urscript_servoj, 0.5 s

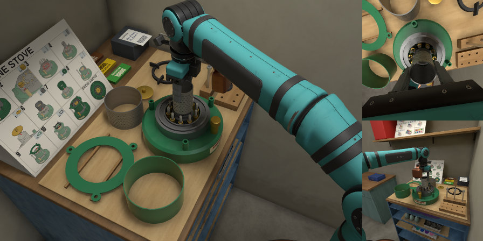R joints 43 -1 91 0 89 152, 492 -399 200, 1 0 -100, -26 -97 0, 58. Camera 366 248 827, 13 -64 -75, -98 -20 0
servoj([0.7493, -0.0164, 1.5957, 0.0059, 1.5554, 2.6541])
rq_move(120)

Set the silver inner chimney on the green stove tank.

servoj([0.7469, -0.0210, 1.6444, 0.0008, 1.5044, 2.6477])
rq_move(138)
